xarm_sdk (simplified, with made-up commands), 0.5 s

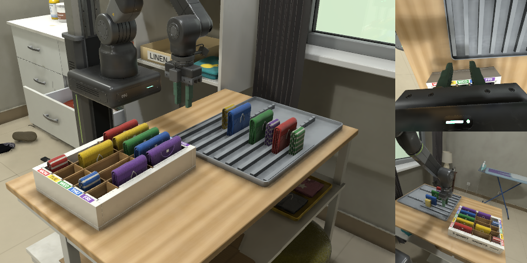R 515 -107 150, 0 0 -100, 100 3 0, 34. Base. Camera 1324 -944 638, -59 66 -45, 74 67 1
arm.set_servo_cartesian([514.7, -107.3, 150.2, -180.0, 0.3, 92.0])
arm.set_gripper_position(260)
base.move(0.0, 0.0, 0.0)

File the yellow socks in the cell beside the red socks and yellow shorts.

arm.set_servo_cartesian([540.6, 13.8, 149.3, -180.0, 0.0, 91.1])
base.move(0.0, -0.1, 0.0)
